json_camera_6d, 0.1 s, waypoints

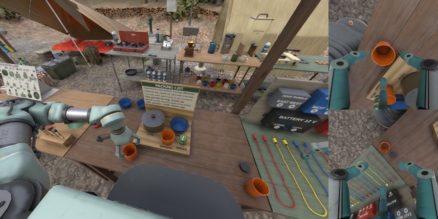R 464 151 308, 0 70 71, -13 -71 70, 77, tips 0 -47 147, 41 24 146, -40 23 146. L -195 190 576, 0 70 71, -74 -48 47, 87, tips 0 52 146, 45 -26 147, -45 -26 147. Base. Head 13 45. Camera 672, 0 -70 -71
{"right": {"position": [0.464, 0.151, 0.308], "rotation": [-0.991, 0.096, -0.090, -0.132, -0.706, 0.695], "gripper": 0.077, "thumb": [0.000, -0.047, 0.147], "index": [0.041, 0.024, 0.146], "middle": [-0.040, 0.023, 0.146]}, "left": {"position": [-0.195, 0.190, 0.576], "rotation": [-0.673, 0.527, -0.519, -0.740, -0.480, 0.472], "gripper": 0.087, "thumb": [0.000, 0.052, 0.146], "index": [0.045, -0.026, 0.147], "middle": [-0.045, -0.026, 0.147]}, "base": [0.000, 0.000, 0.000], "head": [0.219, 0.787]}

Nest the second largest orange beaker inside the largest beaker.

{"right": {"position": [0.464, 0.151, 0.308], "rotation": [-0.991, 0.094, -0.093, -0.132, -0.710, 0.692], "gripper": 0.078, "thumb": [0.000, -0.047, 0.147], "index": [0.041, 0.023, 0.146], "middle": [-0.040, 0.023, 0.146]}, "left": {"position": [-0.195, 0.215, 0.601], "rotation": [-0.681, 0.519, -0.516, -0.732, -0.488, 0.476], "gripper": 0.088, "thumb": [0.000, 0.053, 0.147], "index": [0.045, -0.026, 0.147], "middle": [-0.045, -0.026, 0.147]}, "base": [0.000, 0.000, -0.001], "head": [0.217, 0.787]}
